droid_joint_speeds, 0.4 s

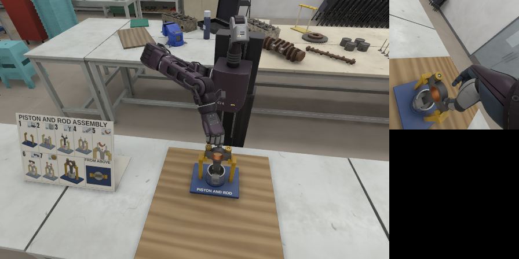R joints 131 27 -112 104 104 -49 36, 481 23 249, 0 0 -100, 77 64 0, 20, tips 13 17 104, 13 62 105, 6 37 62, -8 34 55, -18 33 50. Torso joints 559. Base. Camera 998 111 789, -70 -23 -68, -30 95 0

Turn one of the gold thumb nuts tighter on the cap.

[-0.23, -0.18, 0.24, -0.19, 0.15, 0.01, -0.51, 0.75, 0.000, 0.000, 0.000, 0.000, 0.000, 0.000, 0.000, 0.000, 0.000, 0.000, 0.000, 0.000, 0.000, 0.000, 0.000, 0.000, 0.000, 0.000, 0.000]
